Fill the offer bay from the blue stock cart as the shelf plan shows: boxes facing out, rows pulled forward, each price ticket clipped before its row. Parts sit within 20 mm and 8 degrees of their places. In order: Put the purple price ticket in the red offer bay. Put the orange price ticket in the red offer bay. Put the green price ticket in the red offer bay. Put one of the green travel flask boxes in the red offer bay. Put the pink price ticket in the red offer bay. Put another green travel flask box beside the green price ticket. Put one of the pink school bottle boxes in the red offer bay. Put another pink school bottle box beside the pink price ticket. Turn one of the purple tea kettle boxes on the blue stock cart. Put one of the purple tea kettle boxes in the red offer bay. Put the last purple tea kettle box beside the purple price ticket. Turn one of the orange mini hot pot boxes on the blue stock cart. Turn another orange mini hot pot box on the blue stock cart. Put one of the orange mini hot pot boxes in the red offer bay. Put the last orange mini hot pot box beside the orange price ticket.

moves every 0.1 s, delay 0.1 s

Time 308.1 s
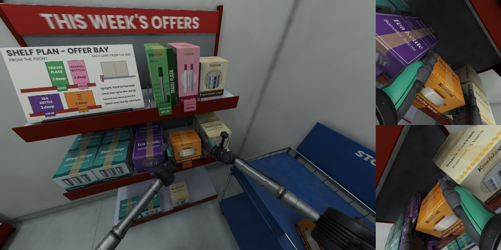C538 R505623367403516519523533592029t555604574i527643597m505653602r483645597l460623585e588593264 L492624364568525569573471438029t556396574i526357598m504346602r483355597l461377585e435609243 E500536

R497490509483499494500e496488518 L498489507484500493500
R497490510483499494500 L498489508484499492500
R497492509483498494500 L498492508484499493500i501498497
R497493508485498495500 L498492508485499493500e499493521
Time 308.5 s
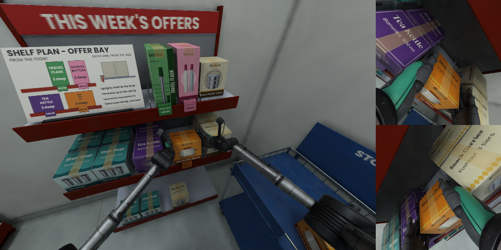C538 R504619371405527513526551582029t555604574i527643597m505653602r483645597l460623585e587589271 L492620367571531564569451447028t556396574i526358600m504346602r483355597l461377585e433607251 E500536

R497494507487498496500 L498493507488500494500
R498497505491499497500 L498495505492500496500
R497498502495499498500 L501496504495500497500
R495500499 L504498503
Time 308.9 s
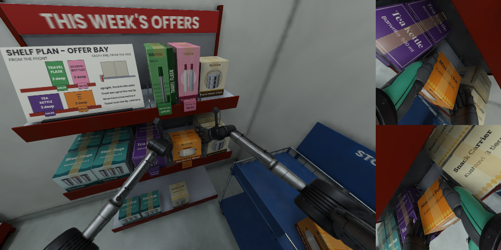C538 R503617373406534505527564572029t555604574i526644597m505654602r483645597l460623585e583584278 L491618369573535559565437457028t556396574i527359600m504346602r483355597l461377585e433604257 E500536

R493500498 L507499502
R491500497i500499501 L507500502e500497505
R490499497 L508500502l500501501e498496507
R489499496499499501500i500497503 L509500503i500499498l499501501e497495508
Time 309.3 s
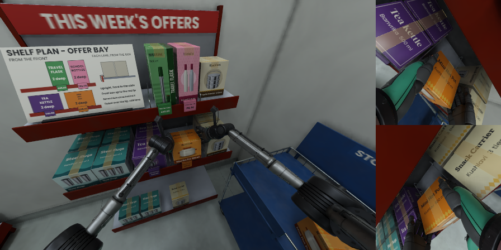C538 R502617373407536505529564571031t555604574i527645595m505655600r483646596l460623585e582584279 L492617370573536558565436459029t556396574i527357597m504346602r483355597l461377584e434604259 E500536

R489499496m499497504r500498502 L510500502i500499498e499497506
Ri500497504m499496505 Ll499500501
Ri500497504r499496504l500498503 Lr500502503l500503504
Ri500496505 Li501501499m501502501l500503504
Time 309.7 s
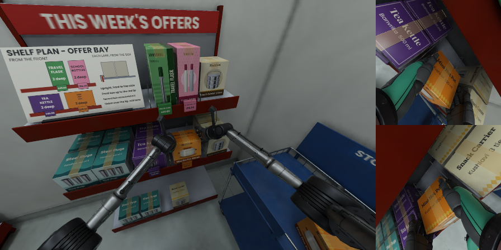C538 R501618373407537506530564571033t555604574i527647592m505657598r483648594l460624583e582584279 L494618370571538559566437460031t556396574i526355595m504345600r483353595l460375582e433602261 E500536

Ri500495507m499495506r499496505l501497504 Li501501500r500503504l500502503
R492499497500498503500m499494506r499496504 L506499501i501501499r499502503l500503504
R491496496502498504500i500493508m499494507r500496505 L506496501504502498500i501500498m500502502l500505505
R490494496504498505500i500494507m499493508r500495506 L505493501507502499500i501500498m500500501l500505506
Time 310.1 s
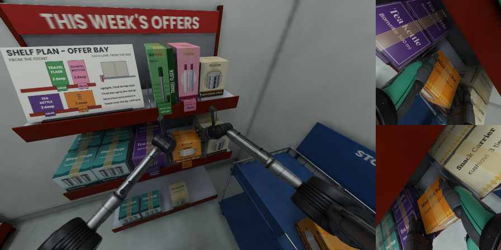C538 R501617373408538506531563571032t555604574i527647593m504656599r482647595l460624584e582584279 L494618370571538559567437460031t556396574i527355595m505346600r483353595l460375582e433602262 E500536

R488495498507499505500r500496505l500497503 L503494502510503499500i501499497r500503504
R486500499508500505500i500494507m500492508r500495506 L501499504511503499500i502499496m501501502r501504504l501505506
R485506498509499506500i500493507l500498502 L500506504511503500500i502499497m500503504
R487510497508499506500r500495505l500498502 L502509503510503500500i502499496
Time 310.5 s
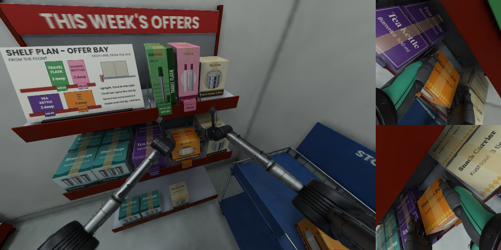C538 R500617374407535511530557576031t555604574i527645595m504654601r482646596l460623585e582586277 L492617371571535561568442454031t556396574i526354593m504345600r481353595l459375583e432603259 E500536

R489513495506499505500i500493507m499493508r500495505 L505511501509503499500i502499496r502505505l502506506
R491512495504498504500m499492508 L507510500507503498500i502498495m501504504l502506507
R491511494502498504500i500493507 L507508499506503498500i502498495r502506506
R491509494501498504500m499493507 L508506499i502498494l503506507
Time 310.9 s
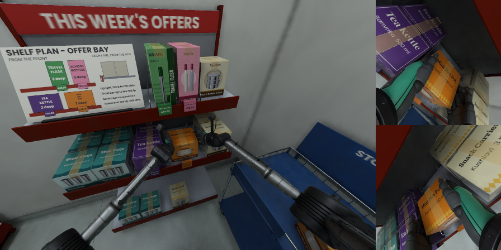C538 R499621374406531515529550581029t555604574i527644596m504653602r482645597l460623585e580589274 L491622371571531564569449449032t556396574i527353593m504345600r481354596l459376583e431604256 E500536

R491506494i500493507m499493507 L508504500i501498495m500504505
R490504494499497503500i499494507m499493508 L508502501502502497500i499502502m499504505l503506507
Rm498493508 Li498505507r501506506l502506507
Ri498493508m498493507 L507500501i498505508m498505505r500506506
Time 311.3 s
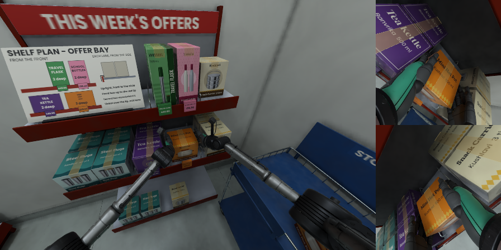C538 R499623374406530516529548583029t555604574i528643597m505653602r483644598l460622585e580590274 L491624371570531564570451447032t555396574i529352589m506346601r483355596l460377584e432605255 E500536

Ri498493507m497494507 Le497499502
R490502495498497503500 Li500500501l501506506
Rm497494506 Li499501502m497504504r499505506l501505505
Ri497494507m498494506 Li499502502l501505505
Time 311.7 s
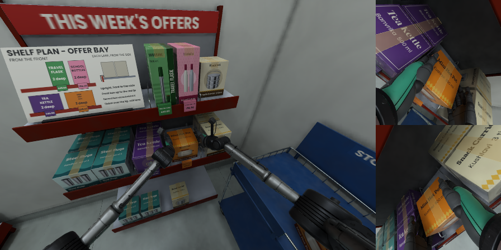C538 R499623374406530516529548583029t555604574i528643597m505653603r483644598l460622586e580590274 L490624371570531565570452448030t556396574i527355595m506347602r484356597l461377586e431605255 E500536

R492502496 L507499501m497504505l501506505
R495502496 L504499500m498505505r499505506
R498502497i497494506m498494505r498496504 L501500499m498504505l501505505
R499502498i497494506r498497504 L499500499m498503504r499504505l501506506
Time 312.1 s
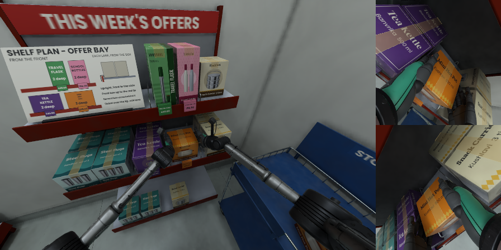C538 R499623374406530516529548583029t555604574i527643598m505652603r483644598l460622586e580590273 L490624371570531564570451447029t556396574i526356596m504347603r483356598l460379586e431605255 E500536

R501502499i497495505m497496504l500501500 L498500498r499503503
R503501499r499499502l500501499 L496499498l501504504
R502501499i498497503m498498502r500498502l500501499 L497500498i500499500m500504503r499503503
R501500499r500499501 L498500499m500503502r499501501l501501502
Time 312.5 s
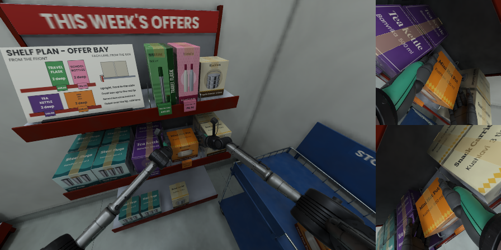C538 R501624374405529514527549583026t555604574i526640600m503650606r481642601l460622586e581590273 L489624370571529564568451446027t556396574i526357597m503349605r482358601l461382589e429605253 E500536

Rm500499500r501501499 Lm501502501r499500500l501500501
Ri500499501m501499501r501501499 Li500500499m501499498
Rm501500501r501503496 Li501499498m501498497r500499499l500498498
Ri501500500m501500500 Lm501497497r500499499l499498497
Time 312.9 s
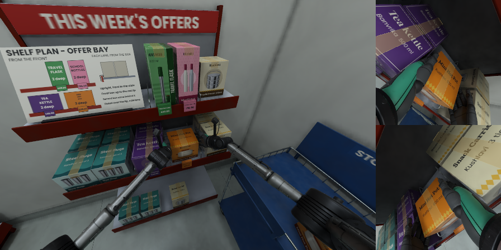C538 R501624374405528513526550583025t555604574i525640601m503649605r482642601l460623585e581589273 L488624370572529564568450446027t555396574i526356597m503350605r482358601l461381590e428605253 E500536

Rm501501499 Li500499498r500498498l499497497
R499499499i500501499m501503497 L498499499m501499499r500498498l499498497
R501493495i500501499 L499493494i500498497m501499500r501498498
R503486489i500501498m501502498 L501486489i500498498l499498498
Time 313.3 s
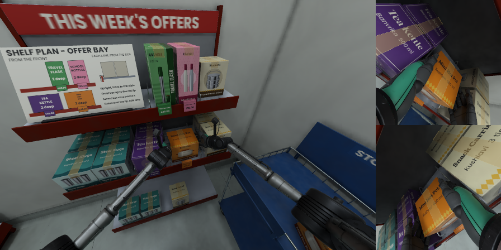C538 R501624374405528513526550583027t555604574i526641600m504651604r482645597l460623585e581589273 L488624370572528563567450446028t555396574i526358599m504347602r482356599l460377586e428605253 E500536

R506480482i501502498e520497490 L503481482i500500499l500498497
R508479477e524497487 L506479476i500500499m500500499l500498497
R511482469 L509480468i500499498m500499498l500498498e493503483
R513484462 L512483461m500499499l499498498e494505478
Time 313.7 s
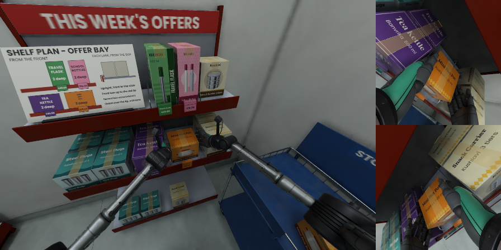C538 R503617368405528513526550583029t555604574i527644597m505653602r482645597l460623585e588589270 L490618364572528563567450446028t556396574i526359599m505346602r483355598l461378587e427606249 E500536

R514485457 L513485457m499500500e496505474
R514486455500500501500 L513486456500502499500m500501501l499498498e496505473
R515488453499504501500 L513487457500506499500e490501477
R517490453498509500500 L514489461499511499500e483497484
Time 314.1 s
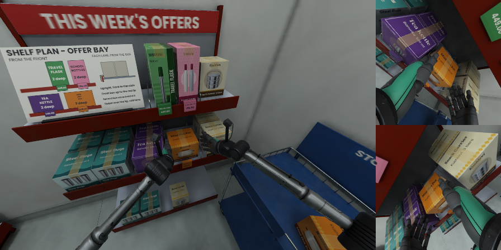C538 R508611352405528514527550582029t555604574i527644597m505653602r483645597l460623585e600588258 L494611347573528563567450445029t556396574i526357597m504346602r483355598l460376585e425607240 E500536

R521490465498514500500 L518490476498515499500e483494501
R525491481498516500500 L522491493498517499500e488493518
R528497498498516501500 L526496511498517500500e495492531
R528505510497515501500 L526504521498516500500
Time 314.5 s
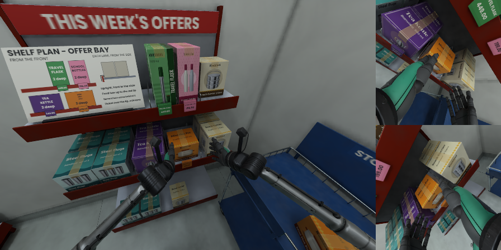C538 R517607338409529529541552575029t555604574i527644597m505653602r483645597l460623585e607589243 L502607337583528549556448435029t556396574i526357597m505346601r483355598l460377585e420606240 E500536

R522509514498511501500 L520508522499512500500
R514510512499507500500 L513510516499508500500
R507506506 L505506509
hold
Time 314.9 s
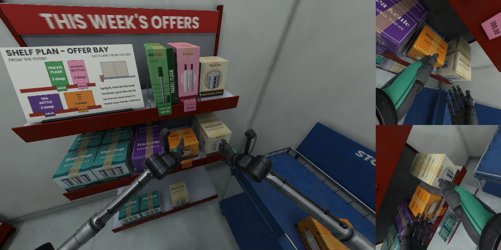C538 R526610342414529542551554567029t555604574i527644597m505653602r483645597l460623585e606591239 L510610343590529534544446428029t556396574i526357597m505346601r483355598l460377585e420603250 E500536

L500500500
hold
hold
hold
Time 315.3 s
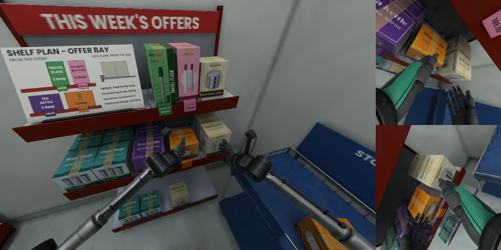C538 R527610343415529543552554566029t555604574i527644597m505653602r483645597l460623585e606591239 L510610344590529533543446428029t556396574i526357597m505346601r483355598l460377585e421603251 E500536

hold
R499499500
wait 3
B500500498
B500499492
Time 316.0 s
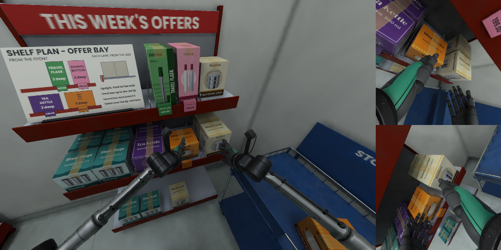C538 R526610343415529543552554566029t555604574i527644597m505653602r483645597l460623585e606591239 L510610344590529533544446428029t556396574i526357597m505346601r483355598l460377585e421603251 E500536

B499498482
R500500500 B499496472
B499495462
B499494453
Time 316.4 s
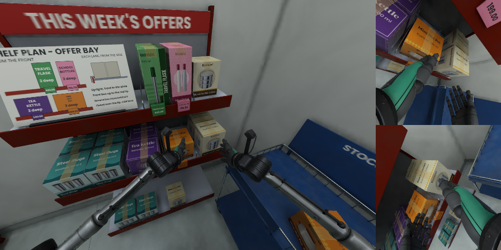C538 R526610343415529543552554566029t555604574i527644597m505653602r483645597l460623585e605591241 L511610344590529533543446428029t556396574i526357597m505346601r483355598l460377585e420603250 E500536

B499494444
B499492436
B499491429
B498491423
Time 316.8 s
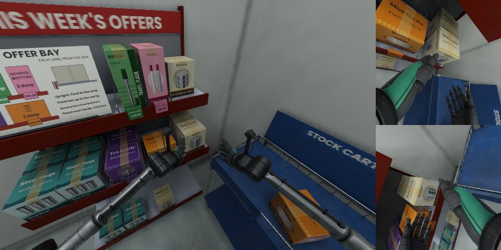C538 R526610343415530543552554566029t555604574i527644597m505653602r483645597l460623585e605591242 L511610344590529533543446428029t556396574i526357597m505346601r483355598l460377585e420603249 E500536

B498491418
B497489415
B498489413
B498489411
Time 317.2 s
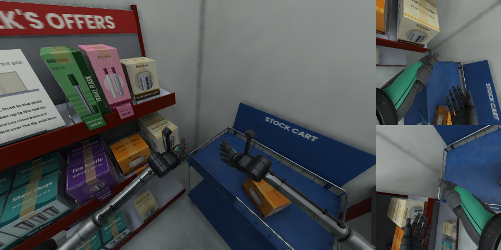C538 R526610343415530543552554566029t555604574i527644597m505653602r483645597l460623585e605591242 L511610344590529533543446428029t556396574i526357597m505346601r483355598l460377585e420603249 E500536

B498490411
B497489412
B498490415
B498490419
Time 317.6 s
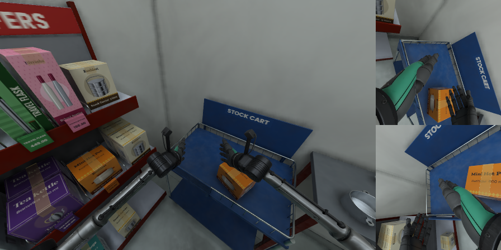C538 R526610343415529543552554566029t555604574i527644597m505653602r483645597l460623585e605591242 L511610344590529533544446428029t556396574i526357597m505346601r483355598l460377585e419603248 E500536

B498491424
B498491429
B499492436
B499493444
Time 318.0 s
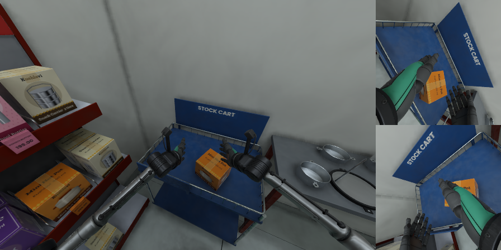C538 R526610343415529543552554566029t555604574i527644597m505653602r483645597l460623585e605591242 L510610344590529533544446428029t556396574i526357597m505346601r483355598l460377585e420603249 E500536

B499494453
B499495462
B499497472
B500498482
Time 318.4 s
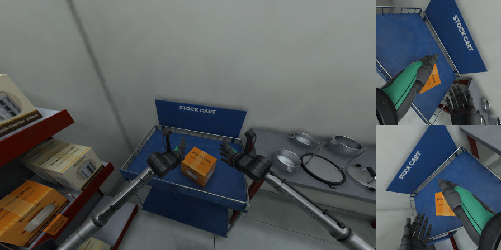C538 R526610343415529543552554566029t555604574i527644597m505653602r483645597l460623585e605591240 L510610344590529533544446428029t556396574i526357597m505346601r483355598l460377585e420603250 E500536

hold
hold
hold
hold
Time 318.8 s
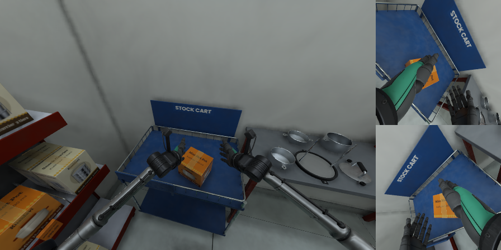C538 R526610343415529543552554566029t555604574i527644597m505653602r483645597l460623585e606591239 L511610344590529533544446428029t556396574i526357597m505346601r483355598l460377585e421603251 E500536

hold
R492502499499505500500 L493502503499505500500
R482504498498510500500 L484504506499510501500
R472507495498515500500 L475507508498516501500
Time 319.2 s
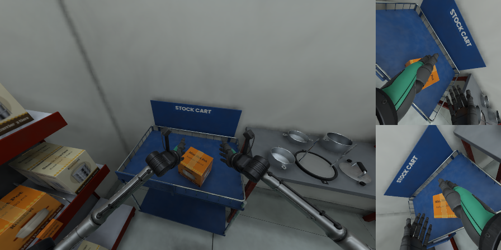C538 R524611343416530546555554564029t555604574i527644597m505653602r483645597l460623585e604592239 L509611345591529529541446426029t556396574i526357597m505346601r483355598l460377585e419603252 E500536

R467510491498519500500 L471510506497519501500
R466514487497521501500e443531488 L471514503497520501500
R468518485497521501500e445524487 L473519500497520501500
R474525487498520501500e445519483 L480526502498520501500
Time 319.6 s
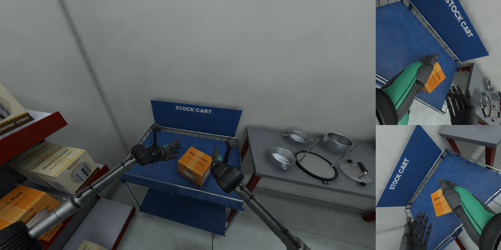C538 R514615340431531565569556546029t555604574i527644597m505653602r483645597l460623585e585605236 L499616346595531505522443421029t556396574i526357597m505346601r483355598l460377585e407593257 E500536

R480531491498519501500e448514482 L486530506498519501500
R488530497498515501500 L495529508499515501500
R496524502499510501500 L500523509499509501500
R501514503 L503514505500504501500
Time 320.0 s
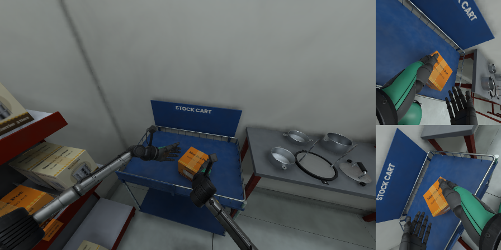C538 R507626338447532578577558528029t555604574i527644597m505653602r483645597l460623585e566611230 L494626347593531482504442419029t556396574i526357597m505346601r483355598l460377585e405589262 E500536

L502505502
hold
hold
R499500500 L499500500
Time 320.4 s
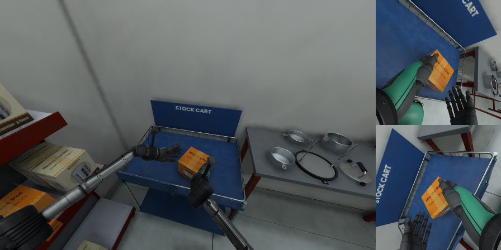C538 R508629339449532580577559526029t555604574i527644597m505653602r483645597l460623585e564611230 L495629348593532480503442419029t556396574i526357597m505346601r483355598l460377585e408590264 E500536

hold
hold
L500501501
hold
